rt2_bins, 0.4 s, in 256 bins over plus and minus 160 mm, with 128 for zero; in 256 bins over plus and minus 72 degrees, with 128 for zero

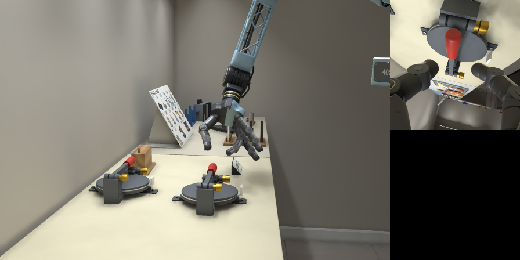R 553 -362 1041, 45 49 -75, -86 47 -21, 47, tips 0 -36 176, 30 123 158, 0 34 178, -30 124 157. Camera 1141 933 1345, -36 -92 -17, -93 36 0

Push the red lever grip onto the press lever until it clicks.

0 101 124 168 128 128 128 171 128 128 128 128 128 127 128 128 128 128 128 128
